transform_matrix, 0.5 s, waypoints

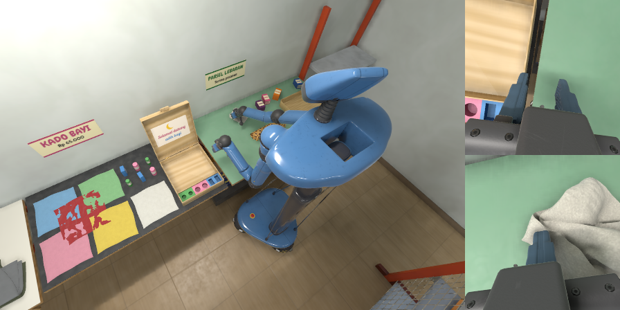R 761 -44 870, 57 -1 -82, 0 -100 0, 0. L 451 301 1023, 42 0 -91, 0 -100 0, 40. Base. Camera -315 749 2323, 43 -33 -84, -54 -84 5
right matrix: 0.819 -0.004 0.573 0.761 0.000 -1.000 -0.006 -0.044 0.573 0.005 -0.819 0.870; gripper: 0.000
left matrix: 0.906 -0.004 0.424 0.451 -0.005 -1.000 0.002 0.301 0.424 -0.004 -0.906 1.023; gripper: 0.040
base: 0.000 0.000 0.000

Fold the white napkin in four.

right matrix: 0.889 -0.004 0.459 0.725 -0.001 -1.000 -0.006 0.006 0.459 0.005 -0.889 0.862
left matrix: 0.906 -0.004 0.423 0.453 -0.005 -1.000 0.002 0.301 0.423 -0.004 -0.906 1.023
